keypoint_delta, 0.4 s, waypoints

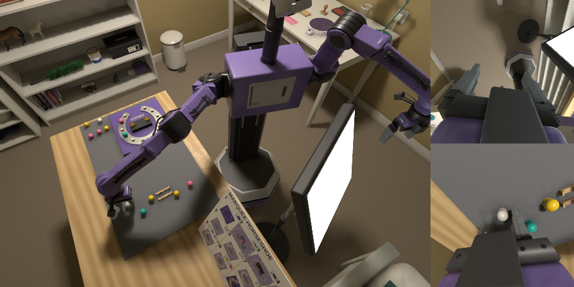R -421 1017 380, 0 100 0, 97 0 24, 41. L 657 754 531, 0 100 0, -98 0 -19, 94. Base. Camera 1060, -2 83 56, 100 3 0

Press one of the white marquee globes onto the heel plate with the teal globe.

R500514500499500500499500500 L500500500 B500500500
